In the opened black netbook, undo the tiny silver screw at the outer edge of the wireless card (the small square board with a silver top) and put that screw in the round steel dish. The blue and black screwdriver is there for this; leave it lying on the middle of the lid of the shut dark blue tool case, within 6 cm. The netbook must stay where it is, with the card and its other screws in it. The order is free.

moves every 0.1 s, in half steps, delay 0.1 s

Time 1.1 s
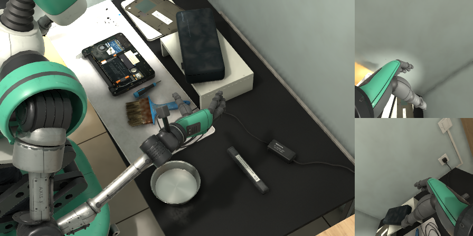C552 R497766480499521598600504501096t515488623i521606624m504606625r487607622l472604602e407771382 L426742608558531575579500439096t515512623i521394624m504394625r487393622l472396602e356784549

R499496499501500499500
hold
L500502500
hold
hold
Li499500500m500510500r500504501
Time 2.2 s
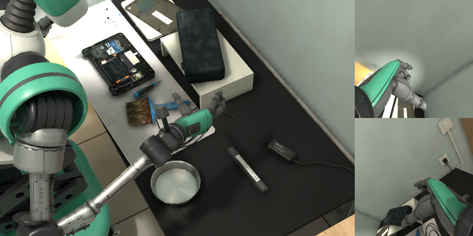C552 R497766480499521598600503501096t515488623i521606624m504606625r487607622l472604602e406771382 L426742608558531575579500439072t515512623i515395624m506455584r489460581l478460584e356784549

Lm500502493r501501489l500501477
Lm500501495l501500495
Lr500499496l501499497
hold
Lr500500498
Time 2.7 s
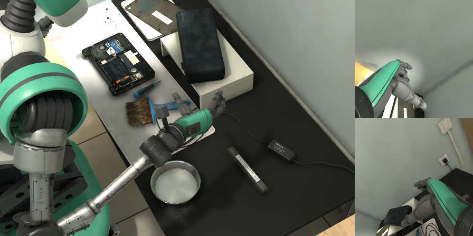C552 R497766480499521598600503501096t515488623i521606624m504606625r487607622l472604602e406771382 L426742608558531575579500439071t515512623i515395624m506457574r490460567l479461560e356784549

Lr500500499l500500499
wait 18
L513520501505508512500t500496501i500510502
L527542500511518526500t500490502i500516502
L540562501515528537500t500489501i500516501e434480519
L545572500519534544500t500487500i500511500e432472528
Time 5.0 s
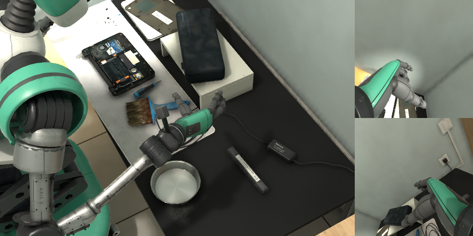C552 R497766480499521598600503501096t515488623i521606624m504606625r487607622l472604602e406771382 L430748608560534572573513433058t515505625i515407626m506457574r490460566l479461560e348782551

L548580500521536548500t500490500i500511500e440468534
L547580496520538550500t500489500i500512500e450464538
L542572489518542549500t500488500i500511500e453458541
L533564484515544546500t500490500i500512500e453452544
L524556476514548545500t500490500i500506500e450442547
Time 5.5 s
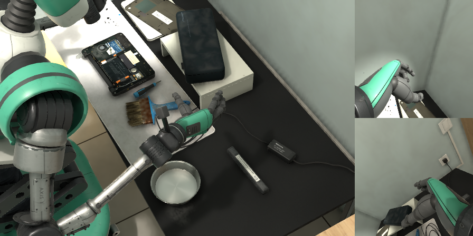C552 R497765480499520598600503501096t515488623i521606624m504606625r487607622l472604602e406771382 L442769606564551557532550420031t515487625i515425626m506457574r490460566l479461560e334772561

L517550472514550542500t500491500i500506500e452434551
L515546468512550540500t500490500e459428555
L514544467511550542500t500495499i501510498m500499499r500500499l500500499e473424557
L514542467511552542500t500499500i500501500m500499500r500500501l501500500e485420559
L514546467512552540500t500498500r500500501e500422559
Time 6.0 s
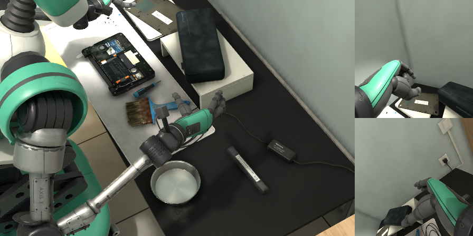C552 R497765480499520598600503501096t515488623i521606624m504606625r487607622l472604602e406771382 L446784597562570535473561425013t515475624i516436625m506456574r490460566l479461559e325753575

L517546467512550540500m500500501e515426559
L517544467512550540500t500498500
L514544464512552540500
L511548461515552537500r500500499
L507548456519554533500
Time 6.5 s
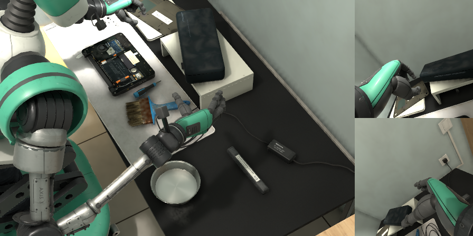C552 R497766480499521598600503501096t515488623i521606624m504606625r487607622l472604602e406771382 L449797587544588519423548457014t515474625i515433626m506456574r490460567l479461560e331738587

L504548450520556529500
L500548446521556524500
L497550444523556523500
L497550441524558521500
L497550441522558520500
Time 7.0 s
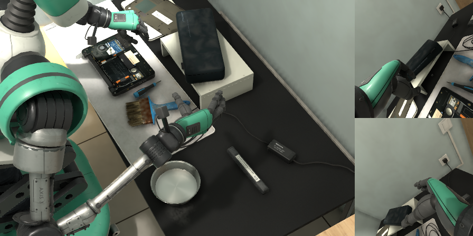C552 R497766480499521598600503501096t515488623i521606624m504606625r487607622l472604602e406771382 L449811574531593518405530511014t515474625i515433626m506456574r490460566l479461560e337739590

L495550442522558520500
L497548444522556520500
L496542448521550519500
L495538452518546516500
L495532461515540513500
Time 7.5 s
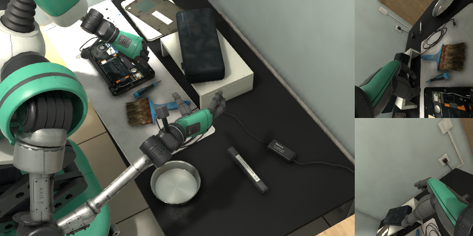C552 R497766480499521598600503501096t515488623i521606624m504606625r487607622l472604602e406771382 L448823559525594523419507559014t515474625i515433626m506456574r490460566l479461560e348742592

L497528468513532512500
L497522473509524511500
L499516480506520508500
L499508489504512504500
hold
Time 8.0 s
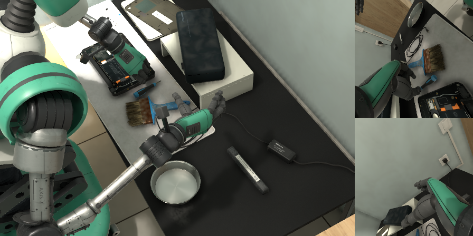C552 R497766480499521598600503501096t515488623i521606624m504606625r487607622l472604602e406771382 L447830552523594526437493577014t515474625i515433626m506456574r490460566l479461560e355745592

hold
hold
hold
L497522500500498500500
L494546500
L493554499
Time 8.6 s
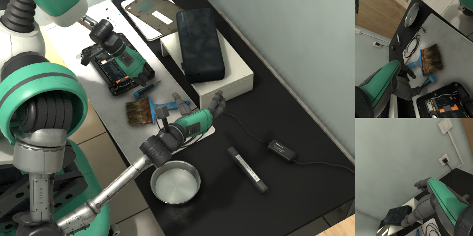C552 R497766480499521598600503501096t515488623i521606624m504606625r487607622l472604602e406771382 L446835552522594527437493577014t515474625i515433626m506456574r490460566l479461560e356747591

L496550499
L499542499
L500534500
L500518500
hold
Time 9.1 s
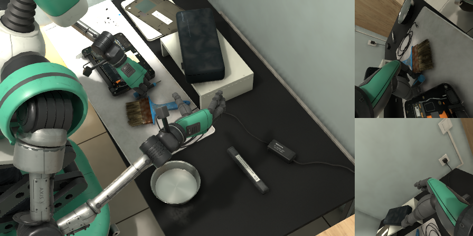C552 R497766480499521598600503501096t515488623i521606624m504606625r487607622l472604602e406771382 L446845552522594527437493577014t515474625i515433626m506456574r490460566l479461560e357752589

L500500500500498500500
hold
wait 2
L500502500
L500506500
L500510500
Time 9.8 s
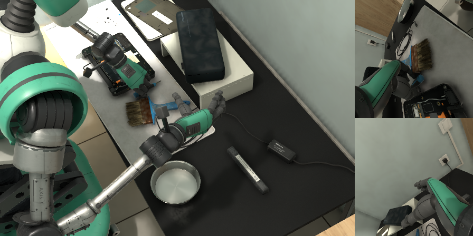C552 R497766480499521598600503501096t515488623i521606624m504606625r487607622l472604602e406771382 L446845552522594527436493577014t515474625i515433626m506456574r490460566l479461560e357753589

L500510500
L499498499
hold
L500498500i500498500
hold
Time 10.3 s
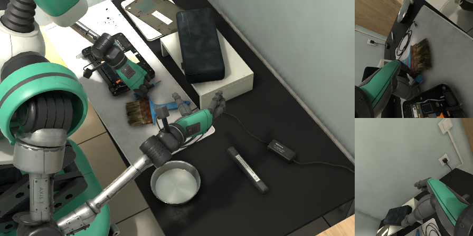C552 R497766480499521598600503501096t515488623i521606624m504606625r487607622l472604602e406771382 L446846552522594527436493577014t515474625i515433626m506456574r490460566l479461560e357753589

hold
Li499499500
Lt500497500i500503500
Lt500495500i500505500
Lt499495500i500505500
Lt499495500i500506500
Lt500498499i500503499
Lt501494498i501507498m500500498r500500499l500500499
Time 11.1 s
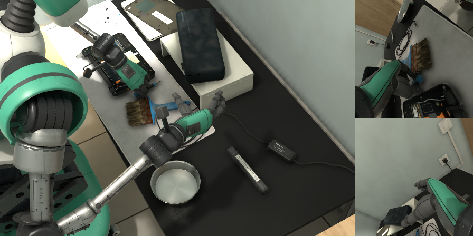C552 R497766480499521598600503501096t515488623i521606624m504606625r487607622l472604602e406771382 L446846552522594527436493577008t515470625i515437626m506456574r490460566l479461560e357753589

Lt502489496i502511496m500500497r500500497l500500497
Lt502487496i502512496m500500497
Lt501487496i502513496m500500497r500500497l501500497
Lm500500497r500500497
Lm500500497r500500497l501500498
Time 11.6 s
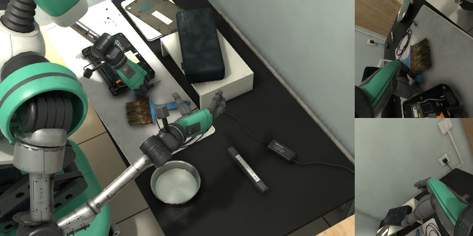C552 R497766480499521598600503501096t515488623i521606624m504606625r487607622l472604602e406771382 L446846552522594527436493577006t515469624i515438625m506456571r490460562l479461556e357753589

Lm500500497r500500497l500500498
hold
Lm500500497r500499497l500500498
hold
Lm500500497l500499498
hold
Lm500499498r499499499l500499499
Rr500499500
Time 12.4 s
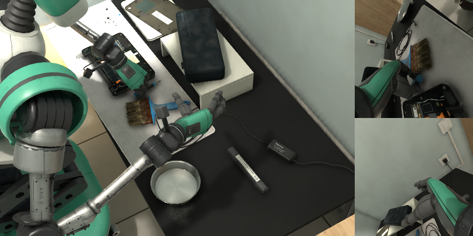C552 R497766480499521598600503501096t515488623i521606624m504606625r487607622l472604602e406771382 L446846552522594527436493577007t515469624i515438625m507455564r490459557l479460552e357753589

Ri501500500m501500500r500480501l501492504
Ri502500500m502500500r501448487l503463506 Lm500500499r500498499l500499499
Ri502500500r502438457l507439486
Rr502459447l506448460
Rl504475456
Rr501499488
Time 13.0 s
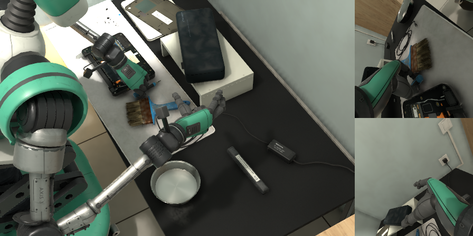C552 R497766480499521598600503501096t515488623i523606624m506606625r489540575l479539578e406771382 L446846552522594527436493577007t515469624i515438625m507455563r490457556l478459551e357753589

Rr501500498l500500492
R497502503t500502501i500494501m500497500r500501497l500500495 L500494500
R490520518503494500500t500508501i500489501m500492500 L500470500
R479540535506490500500t500511501i501486501m500488500 L500440500
R469558553508484500500t500512501i501488500m500488500r500500499 L504414496490492499500
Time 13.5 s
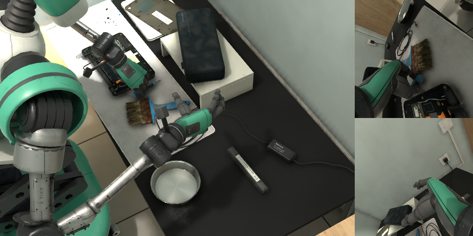C552 R496768482496519598600503503090t515493624i523596626m506601625r490541567l478539560e408771381 L446842552522594527436493576007t515469624i515438625m507455563r490457556l478459551e356750590

R461570567510480501500t500512500i500489500m500488500e557490484 L509408492477482498500
R460580569510480501500t500512500i500489500m500488500e538514515 L515424489464472498500
R461582567510482501500t500512500i500489500m500488500e489550563 L519448488456464498500
R459580570510480501500t500512500i500488500m501488500e460564596 L520462486450458498500
R457576572510480501500t500510500i500495500m501488500e462554600 L522466485449456497500
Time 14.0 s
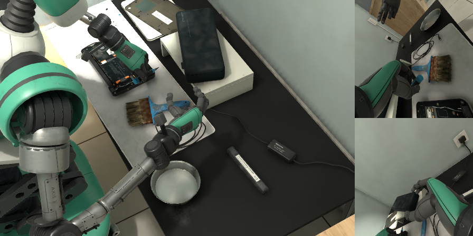C552 R486788500480510597598503520052t515512625i524578626m506581625r490540566l478539560e411778391 L449823548520598505420513558007t515469624i515438625m507455562r490457556l478459551e351744592

R460568566508480500500t500509500i500495500m500495500e477540589 L520466486450456496500
R465564557508482500500t500503500m500496500e491528573 L520470486450456496500
R470554551507486498500t500503500e504518552 L522468485450458496500
R475546542506488500500t500503499i500497499m500496499e515512535 L520468483449458497500
R479536532504490501500t500501500i500499500m500499500e521508522 L519470482449456497500
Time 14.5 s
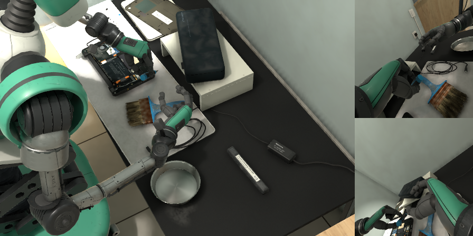C552 R476805515465502594594500535035t515521625i524571626m507571625r490540566l478539560e409785410 L456814543528591469406533511007t515468624i515438625m507455562r490457556l478459551e345749588

R486528525503494500500t500501500e522506512 L518472483449456497500
R492516515500496500500i500501500 L518470483450456496500
R496506504 L518472483450456496500
L518472483450456496500
L516474482452458497500
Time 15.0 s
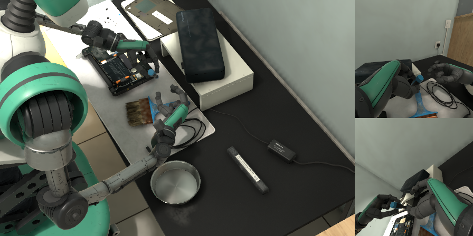C552 R473810520460500592592500540033t515523624i524571625m507571625r490540566l478539560e412786411 L461806537548569446413528459007t515468624i515438625m507455562r490457556l478459551e334769566

L515476484456460498500
L513478482460464497500
L512482484467470498500
L509484487472476499500
R500500500 L509486490477480498500
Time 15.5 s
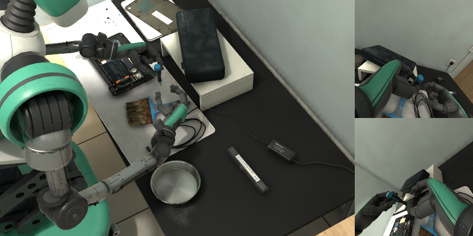C552 R473810520460500592592500540033t515523624i524571625m506571625r490540566l478539560e412786411 L466799533567547443432508427007t515468624i515438625m507455562r490457556l478459551e332780535

L507490493483484498500
L503494494490490499500
hold
hold
hold
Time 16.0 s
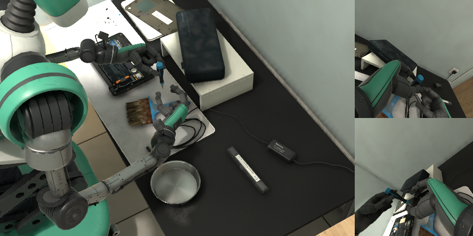C552 R473810520460500592592500540033t515523624i524571625m507571625r490540566l478539560e412786411 L467797532573541445440500420007t515468624i515438625m507455562r490457556l478459551e333782525

hold
hold
R493494520500500497500e506500505 L500498500
R485490540501500496500e512502511
R481492545e509504516
R484500536e502504518
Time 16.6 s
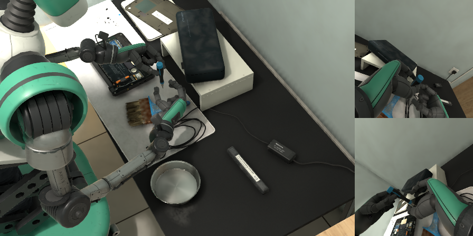C552 R471809526460500592592499540033t515523624i524571625m507571625r490540566l478539560e414787413 L467797532573541445440500420007t515468624i515438625m507455562r490457556l478459551e334781525

R491498522e499502513
R496498507e499502504
Re499500499
hold
hold
hold
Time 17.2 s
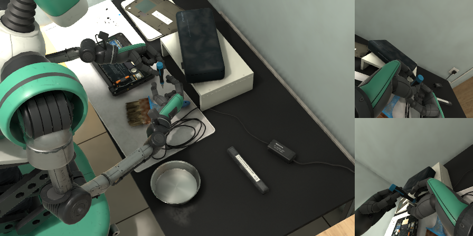C552 R470809529460500592592498540033t515523624i524571625m507571625r490540566l478539560e414787415 L467797532573541445440500420007t515468624i515438625m507455562r490457556l478459551e334781525

Rt500503500i500498500m500497500
Rt500505500i500496500m500495500
Rt500505500i500496500m500495500
Rt500504500i500496500m500495500
Rt500504500i500496500m500495500
Rt500504500i500496500m500495500
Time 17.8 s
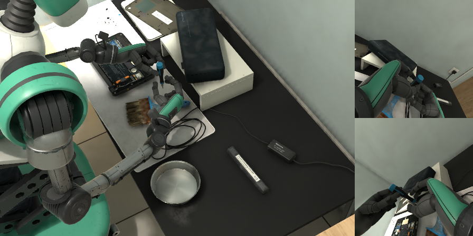C552 R470809529460500592592499540021t515529624i524566625m506564625r490540566l478539560e414787415 L467797532573541445440500420007t515468624i515438625m507455562r490457556l478459551e334781525

Rt500504500i500496500m500495500
Rt499504500i500496500m500494500
Rt499504500i500496500m500499499
Rt500504500i500495500m500500499
Rt500505500i500495500
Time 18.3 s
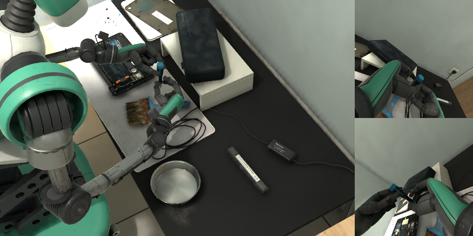C552 R470809529461500592592499539010t515535624i524560625m507559625r490540566l478539560e414787415 L467797532573541445440500420007t516468624i515438625m507455562r490457556l478459551e334781525

Rt500505500i499500500
Rt500503499i499498499m500499500
Rt501506497i499495498m500497499r500500498l501501498
Rr500500497 Lt502488497
Rt501506498i499493498m499496499r500500497l501500497
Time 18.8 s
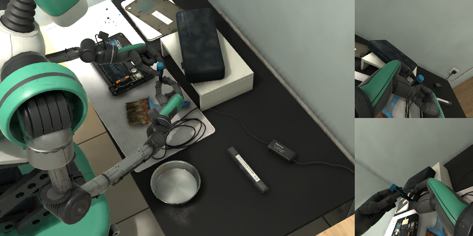C552 R470809529460500592592499540006t515538624i524559626m507558625r490540565l479539559e414787415 L467797532573541445440500420007t515468624i515438625m507455562r490457556l478459551e333781525

Rr500500497l500500498
Rl500500498
Rt500507498m500499499r500501498
Rl500501499
hold
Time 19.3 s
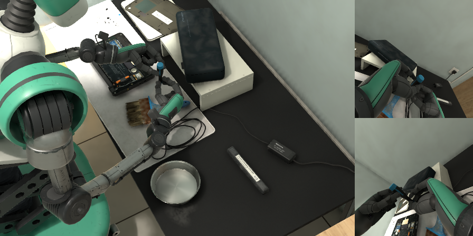C552 R470809529461500592592499539004t515538624i524558625m506557624r490541561l479540556e414787415 L467797532573541445440500420007t516469624i515438625m507455562r490457556l478459551e333781525

hold
Rt500503499i500497499m500499500
Rt500499500i500499500m500499500l500499500
Ri500501500m500501500
Rt500498500i500502500m500502500
Rt500498500i500503500m500503500
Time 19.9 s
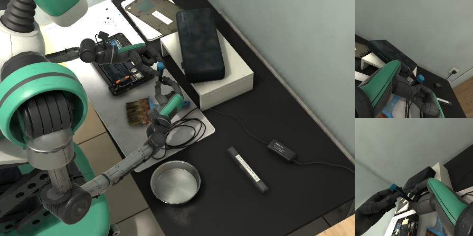C552 R470809529460500592592499540007t515536624i524559626m506557624r490541561l478540555e414787415 L467797532573541445440500420007t516469624i515438625m507455562r490457556l478459551e333781525

Rt500497500i500503500m500504500
Rt500495500i500505499m500505500r500500502l501500502
Rt500495500i500503500m500504501r500499503
hold
Rr500499503l500500502
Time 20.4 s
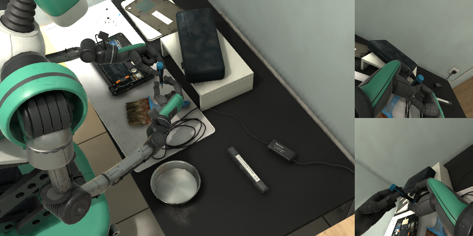C552 R470809529460500592592499540018t515531624i524564625m506563625r490541563l479539557e414787415 L467797532573541445440500420007t516469624i515438625m507455562r490457556l478459551e334781525

Rr500500502
Rr500500502l500500502
R497500503
R496500507
R498498509
hold
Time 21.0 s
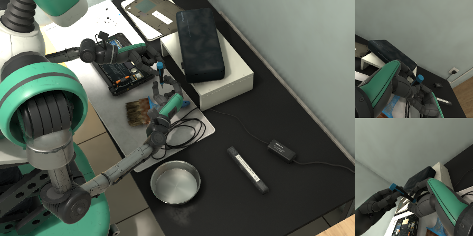C552 R469809530460500592592499540019t515530624i524564626m506564625r490540566l479539559e414787416 L467797532573541445440500420007t516469624i515438625m507455562r490457556l478459551e334781525

R499500501
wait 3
Rt500504500i499494500m500495500
hold
Ri500493500m500495500
Rt500504500i500495499m500495499
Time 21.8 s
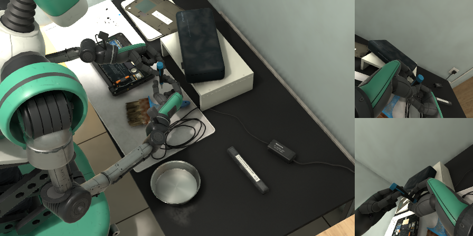C552 R469809530460500592592499540012t515533624i524560626m506560626r490540566l479539559e414787416 L467797532573541445440500420007t516469624i515438625m507455562r490457556l478459551e334781525

Rt500499500i500499499m500495500
Rt500501500i499496499m500499500
Rt501507497i499494498m500498498r500500499l500500499
Rt501514496i499492498m500496497r500500497l500500497 Lt499488497
Rt501515495i499491497m500494497l501500497
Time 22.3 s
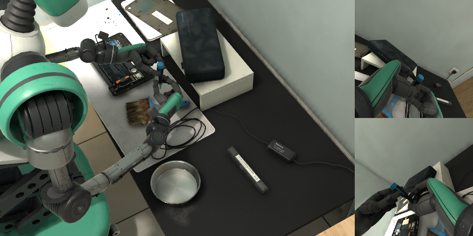C552 R469809530460500592592499540009t515533624i524558626m506557625r490540565l478539559e414787416 L467797532573541445440500420007t517469624i515438625m507455562r490457556l478459551e333781525

Rt501513496r500500497
Ri498491497r500500497l501501498
Rl500500498
Rr500500497l500500498
Rr500500497l500500498
hold
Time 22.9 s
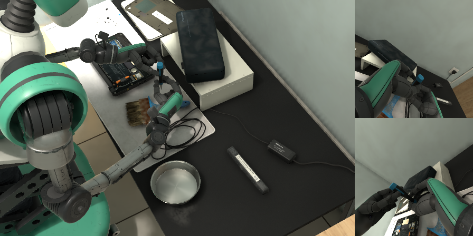C552 R469809530460500592592499540008t515534624i524557626m507557625r490540560l479540554e414787416 L467797532573541445440500420007t516469625i515438625m507455562r490457556l478459551e333781525

Rr500501498l500501498
hold
Lt499494498i501506498
Rr499501499l500501499 Lt499500500i500501500
Lt500501500i500499500
Lt500501500i500498500
Rr500501499 Lt500501500i500498500
Lt500502500i500497500
Lt500507500i500493500m500501504r500501504l500500502
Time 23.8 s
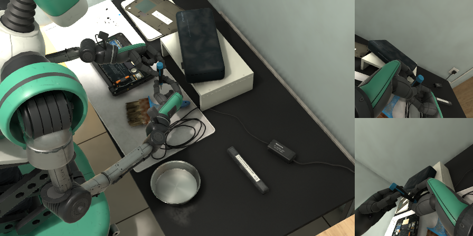C552 R469809530460500592592499540007t515534624i524557626m507557625r490542556l478542551e414787416 L467797532573541445440500420012t516472625i515435625m507455562r490457556l478459551e334781525

Lt499508499l500501503
Lt499505499m500500506r500502507l501502506
Lt499501500m500500506r500500504l500501503
Li500499500m500500506r500500503
Lt500499500m500501505r500500502l500500502
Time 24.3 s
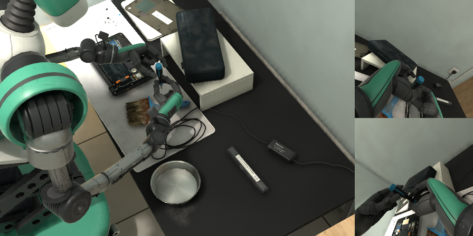C552 R469809530460500592592499540007t514534624i524556626m507557625r490542556l478542551e414787416 L467797532573541445440500420021t515479624i515429625m507456571r490458563l478460556e334781525

Lt500499500m499500502
Lm499500502r500500502
Lm500500501r500501501l500500502
L492494506r500501501
L473484518r500501501l501500501
L460478526495502493500
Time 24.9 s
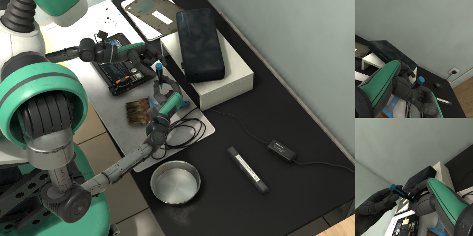C552 R469809530460500592592499540007t514534624i524556626m507557625r490542556l478542551e414787416 L465795534573541445440500420020t515478624i515428625m506457574r490460566l478460559e331780527

Rt503513496i498493498r500501499 L461480529491502484500
L474488520486502474500
L497500503483500466500
L511508494483500466500
L515510492484500470500
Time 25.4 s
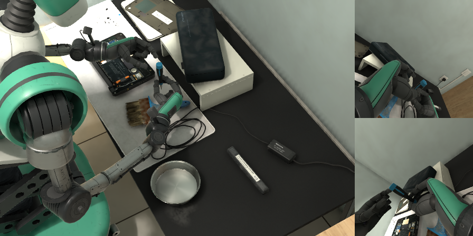C552 R469809530461500592592499539007t515534624i524557626m507557625r490543556l478542551e414787416 L461793537579515441440504420020t515478624i515428625m506457574r490460566l479460559e325775543

L512508492486502474500
L509506492489502479500
L507504495492500488500
L503500497497500495500
hold
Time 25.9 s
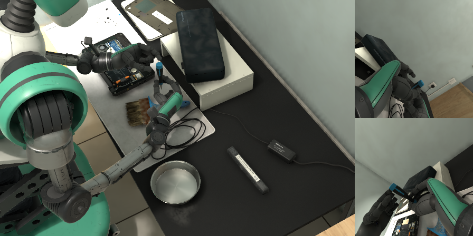C552 R469809530460500592592499540007t515534624i524557626m507557625r490543556l478542551e414787416 L463794535580498440440506420020t515478624i515428625m506457574r490460566l479460559e330776550

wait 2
Lt504498500i500496500m500500501
Lt529484497i500479500m499499515r500501505l500500501
Lt548464485i501452490m497470546r498491535l499500516
Lt546446468i507444480m497417543r493448553l493480540
Lt519440457i509454474m499400512r492404529l483438537
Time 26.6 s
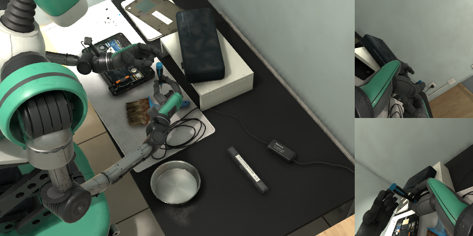C552 R469809530460500592592499540007t515534624i524557626m507557625r490543556l478542551e414787416 L463793535580498440440506420021t555455617i516393622m504443611r490459590l479462570e330775550

Lt491450462i509476482m501427484r495412499l480423511
Lt488473479i505490491l487444490
Lt493491493i502500500m500493494r501487491l497478488
Lt500500501i500517511m500508505r501501500
Lt502503503i498541513m500532513r501520509l502507504
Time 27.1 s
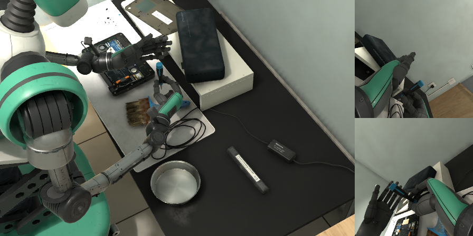C552 R469809530460500592592499540007t515534624i524557626m507557625r490543556l478542551e413787416 L463793535580498440440506420026t560398574i526360601m504353607r483362604l460383591e330775550

Lt504505504i498550504m501552508r503542509l505526508
Lt504505504i498540494m501547497r503550500l507540503
Lt504504503i499519494m500528493r502537492l506534496
Lt501501501i500507497l503521492
Lt497499500i500502498m500505498
